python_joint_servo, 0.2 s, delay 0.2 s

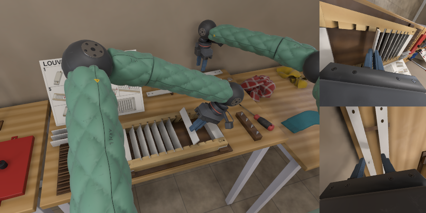R joints 99 34 -103 65 -80 86 118, 997 -309 107, -1 1 -100, -100 -3 0, 47. L joints 111 4 -113 106 104 -100 93, 611 -100 84, 7 57 -82, 1 82 58, 5. Torso joints 599. Base. Camera 139 193 736, 68 -21 -70, -29 -96 1
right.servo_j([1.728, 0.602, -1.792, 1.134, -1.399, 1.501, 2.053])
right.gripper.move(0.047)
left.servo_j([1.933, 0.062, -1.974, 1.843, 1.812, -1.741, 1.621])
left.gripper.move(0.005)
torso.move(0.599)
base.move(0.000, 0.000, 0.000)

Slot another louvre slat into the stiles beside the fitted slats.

right.servo_j([1.728, 0.603, -1.791, 1.134, -1.398, 1.500, 2.052])
left.servo_j([1.928, 0.065, -1.978, 1.847, 1.805, -1.737, 1.622])
left.gripper.move(0.000)
